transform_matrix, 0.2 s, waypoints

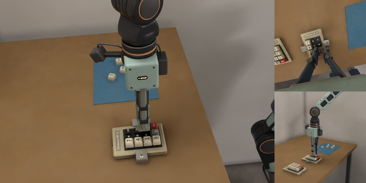R 566 163 54, 0 0 -100, 1 -100 0, 16. Base. Camera 592 695 590, -3 -76 -65, -100 7 -4
matrix: 1.000 0.015 -0.002 0.566 0.015 -1.000 0.002 0.163 -0.002 -0.002 -1.000 0.054; gripper: 0.016
base: 0.000 0.000 0.000

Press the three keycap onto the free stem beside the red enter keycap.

matrix: 1.000 0.015 -0.001 0.566 0.015 -1.000 0.002 0.163 -0.001 -0.002 -1.000 0.044; gripper: 0.011
